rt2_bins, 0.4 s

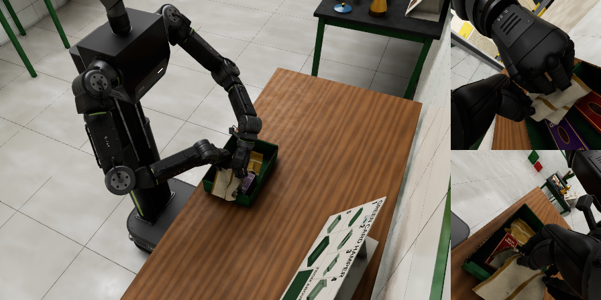R 409 -42 939, 9 -5 -99, 0 100 -5, 1, tips 12 29 105, 18 43 106, 4 41 106, -11 39 103, -23 40 92. L 487 -47 939, 7 -9 -99, 0 100 -9, 1, tips 13 -28 105, 17 -41 105, 4 -42 106, -11 -38 103, -23 -40 92. Base. Camera 917 -799 2075, -35 56 -75, 88 47 -7

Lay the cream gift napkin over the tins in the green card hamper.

0 128 150 110 118 128 128 255 128 128 128 128 128 128 128 128 128 128 128 128 128 128 128 128 150 111 119 127 128 255 128 128 128 128 128 128 128 128 128 128 128 128 128 128 128 128 128 128
